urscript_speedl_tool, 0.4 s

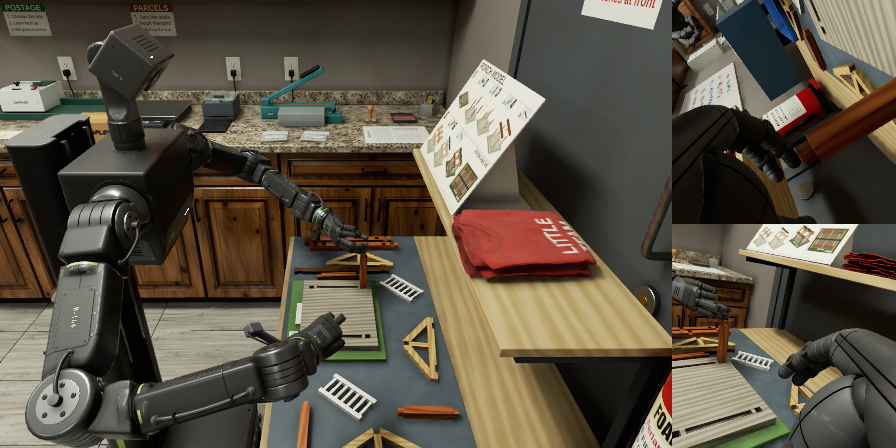R -36 604 635, -13 78 61, 74 -33 58, 75, tips 13 -5 105, 20 81 106, 5 84 105, -8 34 56, -18 32 50. L 75 641 1025, 97 20 -10, 10 2 99, 34, tips 12 -16 104, 23 -63 105, 5 -63 105, -8 -33 55, -18 -33 50. Base. Camera 812, 0 50 87, 100 0 0

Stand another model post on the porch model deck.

speedl(in_tool([-0.076, 0.030, 0.029, 0.20, -0.45, -0.47]), a=5) # right
rq_move(129) # right
set_thumb([0.000, 0.037, 0.001]) # right
set_index([0.000, -0.026, 0.000]) # right
set_middle([0.000, -0.037, 0.000]) # right
set_ring([0.000, 0.000, 0.000]) # right
set_little([0.000, 0.000, 0.000]) # right
speedl(in_tool([-0.016, 0.018, -0.021, -0.04, 0.49, -0.40]), a=5) # left
rq_move(147) # left
set_thumb([0.000, 0.000, 0.000]) # left
set_index([-0.007, 0.001, 0.000]) # left
set_middle([0.000, 0.000, 0.000]) # left
set_ring([0.000, 0.000, 0.000]) # left
set_little([0.000, 0.000, 0.000]) # left
set_base([0.000, 0.000, 0.000])
